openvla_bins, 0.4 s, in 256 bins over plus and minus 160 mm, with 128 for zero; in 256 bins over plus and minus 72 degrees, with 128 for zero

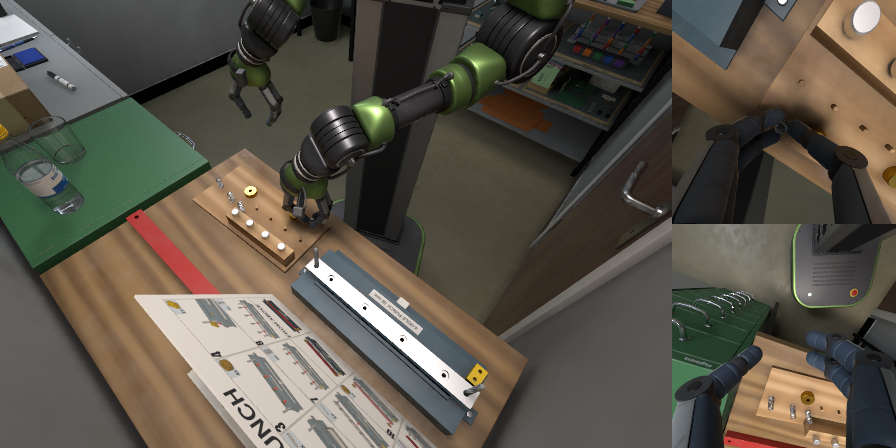R -189 -267 798, -2 58 82, 96 23 -14, 44, tips 0 -31 145, 12 30 147, -12 30 147. L -57 -13 702, 3 59 81, -99 -11 12, 4, tips 0 11 146, 12 -9 147, -12 -10 147. Base. Camera 604, 2 -58 -82

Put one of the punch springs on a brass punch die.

128 128 128 128 128 128 90 128 128 128 128 128 128 128 128 128 129 125 123 128 128 128 1 128 124 127 128 127 128 128 131 127 128 128 128
